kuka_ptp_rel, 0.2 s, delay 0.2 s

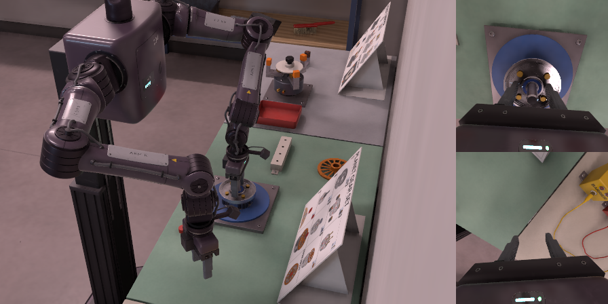R joints 105 74 -121 103 -73 0 -107, 423 -400 194, 0 0 -100, 71 -71 0, 56. L joints 80 21 -116 101 -62 -15 -10, 369 60 73, 0 0 -100, 2 -100 0, 57. Torso joints 908. Base. Camera 829 -1369 1289, -26 77 -58, 95 31 -2

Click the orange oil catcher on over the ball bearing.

R: PTP_REL {A1 -0.01, A2 -0.02, A3 0.00, A4 -0.05, A5 0.02, A6 0.02, A7 -0.03}
L: PTP_REL {A1 3.87, A2 1.63, A3 3.23, A4 4.57, A5 -4.45, A6 2.97, A7 3.14}
